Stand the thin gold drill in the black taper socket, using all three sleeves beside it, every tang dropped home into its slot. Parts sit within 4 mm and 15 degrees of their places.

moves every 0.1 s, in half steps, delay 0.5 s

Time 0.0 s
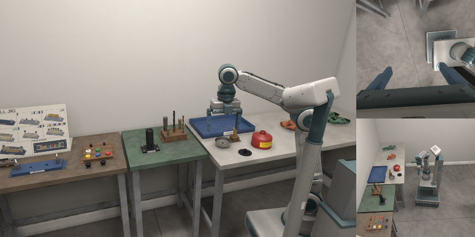C523 R549610477500600501599500516110e626592470

hold
B500500502
B500500508
B500500517
B500500527
B500500536
R500500498 B500500543
B500500550
B500500556
B500500562
B500500567
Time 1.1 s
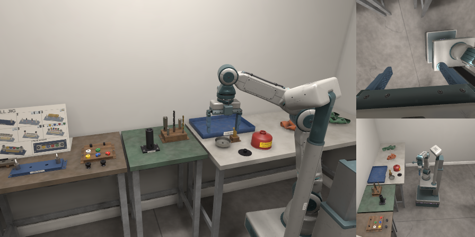C523 R547610472500600500598500521110e625592468

B500500572
R500500498 B500500577
B500500580
B500500583
B500500584
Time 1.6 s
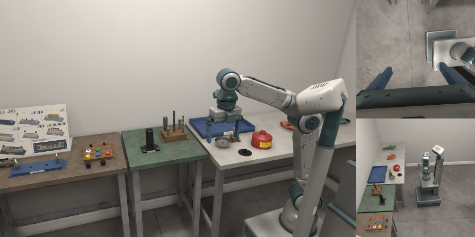C523 R545610448500600500590500543110e622592463

B500500585
B500500585
B500500584
B500500581
B500500578
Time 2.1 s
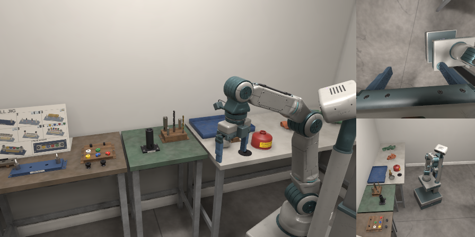C523 R550610418500600500574500567110e619592455

B500500574
B500500570
B500500565
B500500559
B500500552
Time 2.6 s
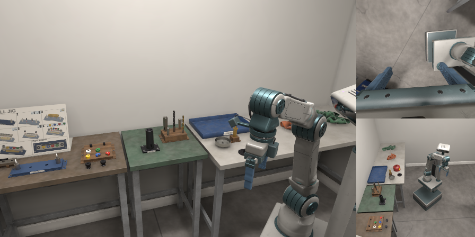C523 R565610390500600500550500586110e619592446

B500500544
R498500501 B500500536
B500500528
B500500520
B500500512
